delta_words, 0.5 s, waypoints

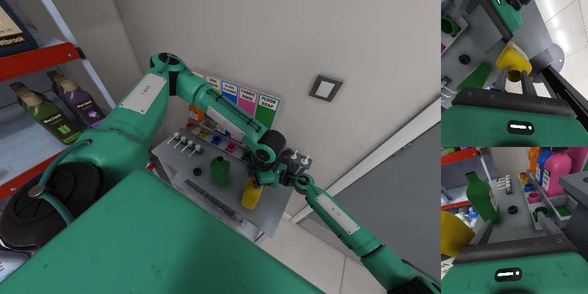R 172 629 400, -77 30 57, 60 1 80, 100. L 135 531 276, 0 100 0, 14 0 -99, 31. Base. Camera 736, 0 76 65, 100 0 0

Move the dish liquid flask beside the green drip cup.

R right 0 L up 140 cw 32 close 5 B500500500
